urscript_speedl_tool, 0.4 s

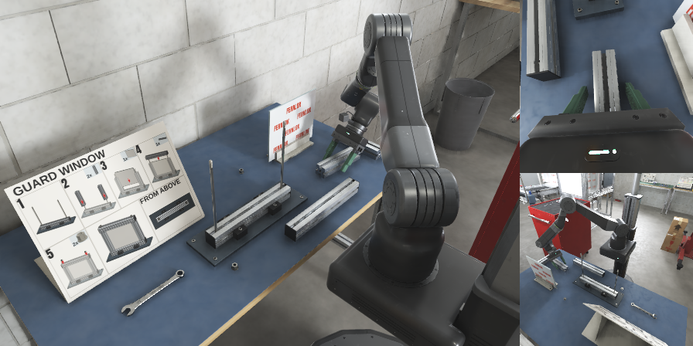R 260 826 1155, -48 79 -39, -63 0 78, 70. Base. Camera 1608, 0 60 80, 100 -1 0

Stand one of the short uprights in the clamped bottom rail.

speedl(in_tool([-0.002, 0.000, 0.002, 0.00, 0.00, 0.00]), a=5)
rq_move(185)
set_base([0.000, 0.000, 0.000])
